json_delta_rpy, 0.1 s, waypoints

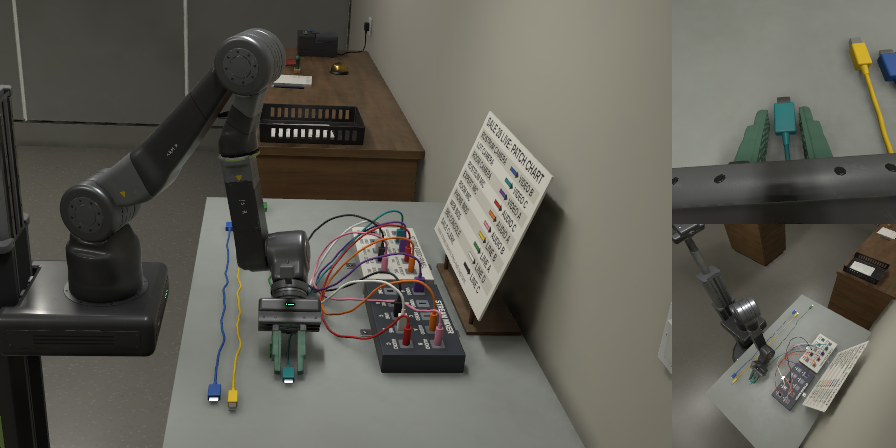R 424 -289 877, -1 -79 -62, -100 1 0, 29. Base. Camera 369 -1478 1664, 9 91 -39, 100 -8 6

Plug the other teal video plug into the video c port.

{"arm": {"position": {"x": -0.2, "y": 0.5, "z": 0.9}, "rotation": {"roll": 0.0, "pitch": -0.1, "yaw": 0.5}, "grip": 0.00}, "base": {"forward": 0.0, "left": 0.1, "turn_left": 0.1}}
